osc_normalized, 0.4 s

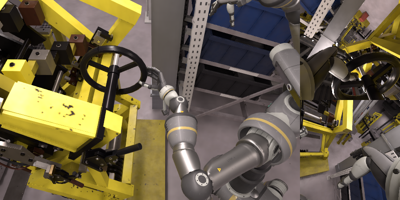R 431 30 1608, 0 0 -100, 100 0 0, 81, tips 13 -10 103, 18 89 104, 3 90 105, -11 90 102, -24 88 86. L 552 338 1408, 86 50 10, -50 86 7, 40, tips 13 -13 104, 17 -66 105, 4 -66 105, -11 -65 102, -24 -67 92. Camera 8 786 2166, 46 -41 -79, -68 -73 -1

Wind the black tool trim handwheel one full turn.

[0.000, 0.000, 0.000, 0.000, 0.000, 0.000, -1.00, 0.000, 0.000, 0.000, 0.000, 0.000, 0.000, 0.000, 0.000, 0.000, 0.000, 0.000, 0.000, 0.000, 0.000, 0.000, 0.017, 0.009, 0.397, -0.466, 0.368, 0.006, 0.04, 0.002, -0.002, 0.006, 0.007, 0.003, 0.000, 0.000, 0.000, 0.000, 0.000, 0.000, 0.000, 0.000, 0.000, 0.000]
